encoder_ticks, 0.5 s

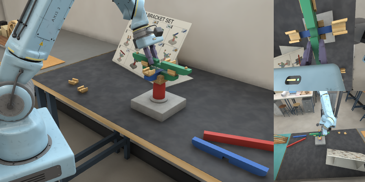R joints 11 26 34 109 151 -72 142, 534 34 1005, 14 -43 -89, -96 -30 -1, 17. Torso joints 491. Base. Camera 14 -752 1352, 45 77 -45, 86 -50 0
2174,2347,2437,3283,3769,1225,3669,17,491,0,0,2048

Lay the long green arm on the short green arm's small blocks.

2176,2347,2438,3280,3777,1222,3662,29,491,0,0,2048
